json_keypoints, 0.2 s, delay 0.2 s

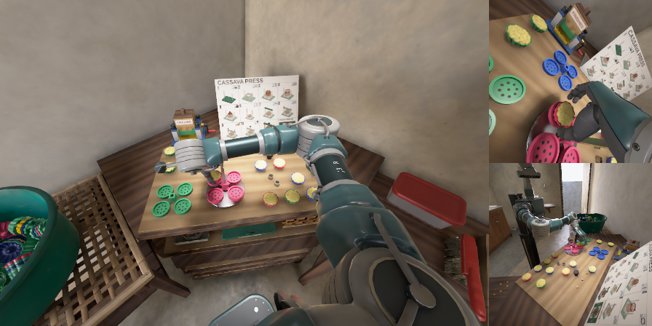R 528 -123 81, -8 -20 -98, 94 -35 -1, 63, tips 15 8 125, 24 86 126, 7 85 125, -10 40 63, -21 39 57. Base. Head -28 46. Camera 125 -41 553, 61 -32 -72, -47 -88 0
{"arm": {"points": [537.9, -98.3, 198.5, 489.5, -108.5, 81.7, 567.0, -137.0, 81.2], "thumb": [14.8, 7.9, 124.5], "index": [23.9, 85.7, 125.7], "middle": [6.7, 85.3, 125.3], "ring": [-9.6, 40.3, 63.1], "little": [-21.1, 38.7, 57.4]}, "base": [0.0, 0.0, 0.000], "head": [-0.491, 0.806]}

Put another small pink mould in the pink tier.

{"arm": {"points": [551.3, -162.3, 242.2, 503.6, -166.7, 124.6, 579.7, -200.0, 124.3], "thumb": [14.8, 7.5, 124.5], "index": [23.8, 85.5, 125.7], "middle": [6.6, 85.0, 125.4], "ring": [-9.6, 40.4, 66.1], "little": [-21.2, 38.6, 59.0]}, "base": [-0.1, -0.1, 0.000], "head": [-0.490, 0.806]}
